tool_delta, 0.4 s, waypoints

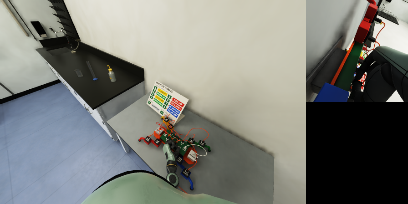R 172 772 345, 68 24 70, -70 -7 71, 0, tips 22 41 129, 25 68 131, 8 53 78, -14 51 69. Base. Head -24 44. Camera 869, 0 69 72, 100 0 0

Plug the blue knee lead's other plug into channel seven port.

R501501501500500500499t502509496i501492496m500501498r500501498
